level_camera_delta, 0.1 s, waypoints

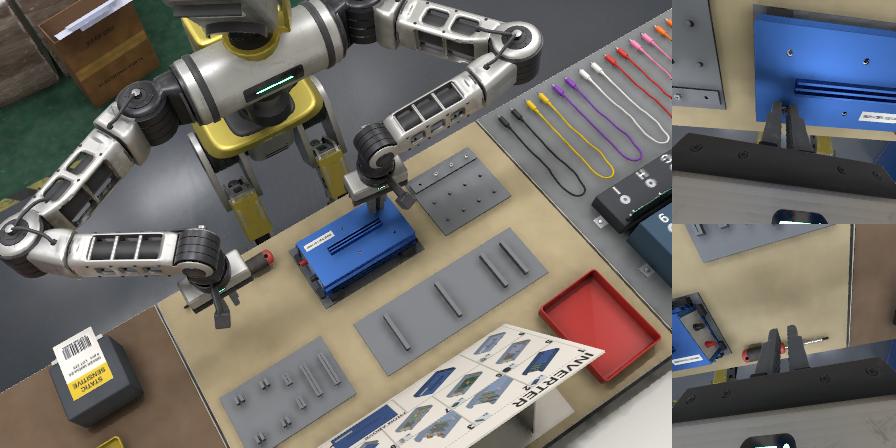R -263 1035 389, 0 100 0, -85 0 -53, 11. L 5 1084 603, -1 100 0, -91 -1 -41, 8. Base. Camera 1155, -6 89 46, 100 7 0

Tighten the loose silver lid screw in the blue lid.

R501500500500500500500 L502500499499530499492 B500500500
